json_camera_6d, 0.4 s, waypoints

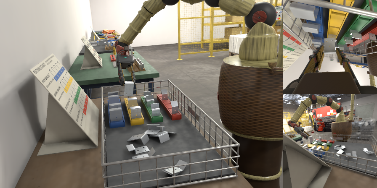R -72 -71 1287, 17 80 -57, 95 1 30, 47. Base. Camera 500, -6 -95 -31
{"arm": {"position": [-0.072, -0.071, 1.287], "rotation": [-0.245, 0.598, 0.763, 0.954, 0.010, 0.299], "gripper": 0.047}, "base": [0.000, 0.000, 0.000]}

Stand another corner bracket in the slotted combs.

{"arm": {"position": [-0.064, -0.040, 1.320], "rotation": [-0.042, 0.611, 0.791, 0.985, -0.108, 0.136], "gripper": 0.038}, "base": [0.000, 0.000, 0.000]}
